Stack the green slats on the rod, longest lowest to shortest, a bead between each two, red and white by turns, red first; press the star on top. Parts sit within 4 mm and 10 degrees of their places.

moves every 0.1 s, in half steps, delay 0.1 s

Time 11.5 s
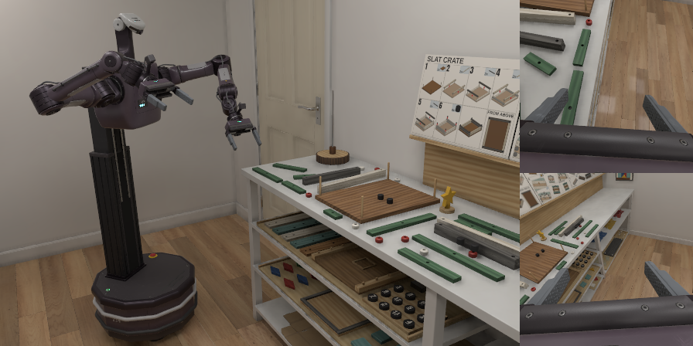C518 R430564632573542447441500419110e309561670 L481631750536571439414500449110e449554863

hold
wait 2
B501500500
B503498500
B507496500
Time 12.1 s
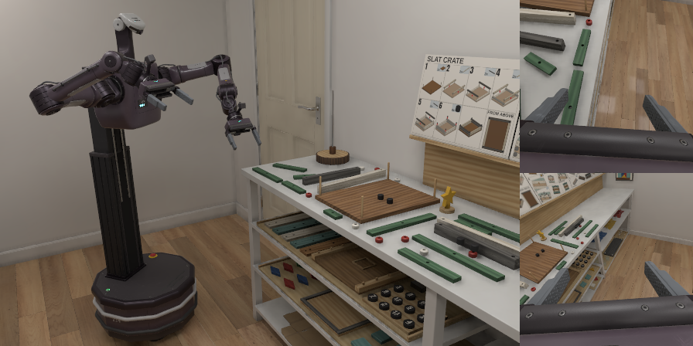C518 R431564632573542447441500419110e309561670 L481631750536571439414500449110e449554864

B511495500
B514493499
B517491499
B520489499
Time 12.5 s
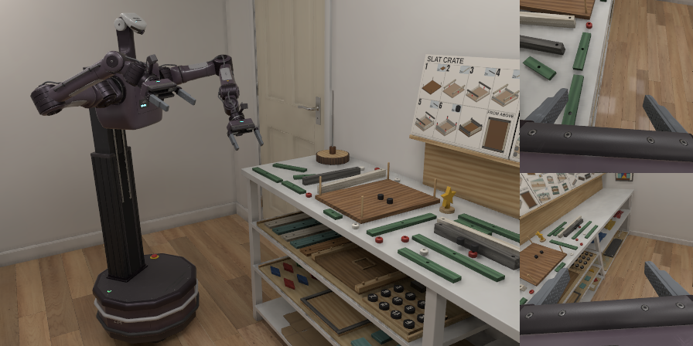C518 R433564628573542447441500419110e312560666 L484631747536571439414500450110e452554860

B523488499
B526486499
B529485499
B532483499
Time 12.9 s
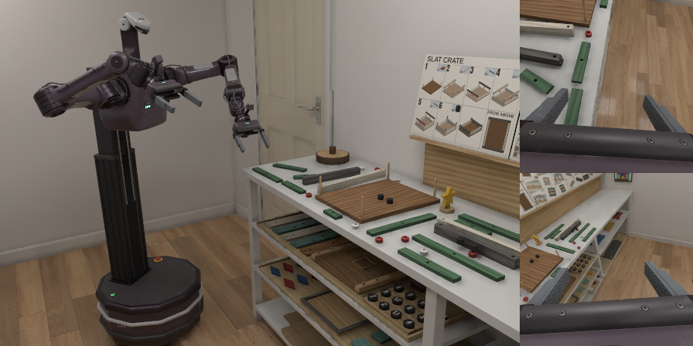C518 R440564619573542446441500419110e319560658 L490631737535570439413500450110e459554850

B535482498
L499500502 B538481498
B540479498
B542478499
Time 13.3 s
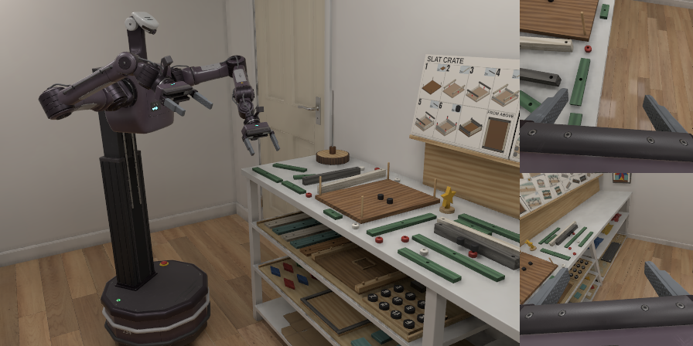C518 R450564605573542446440500420110e329560644 L501631723535571438413500450110e470554837

B544477499
B546476498
B547475498
B549474498
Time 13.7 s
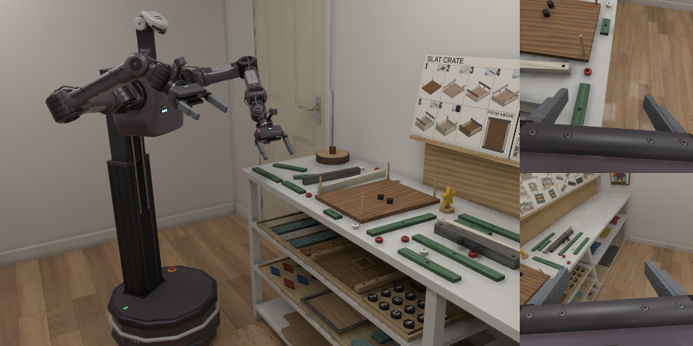C518 R462564587573542446440500420110e342560627 L514631705535571438413500451110e484554819

B551473498
B552473498
B553473498
B553472497
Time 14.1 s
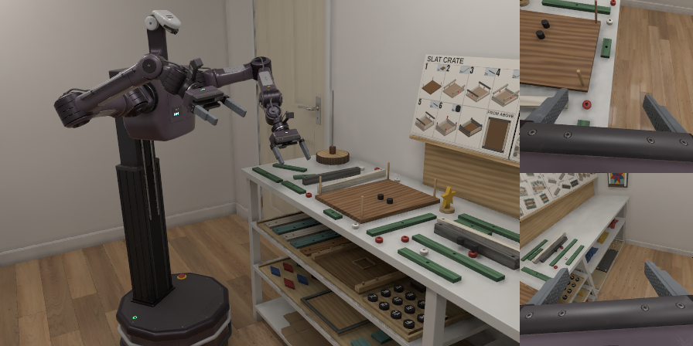C518 R477564567572542445440500420110e356560608 L529631684534571438413500451110e500554798

B554471497
B554472498
B554472498
B554472498
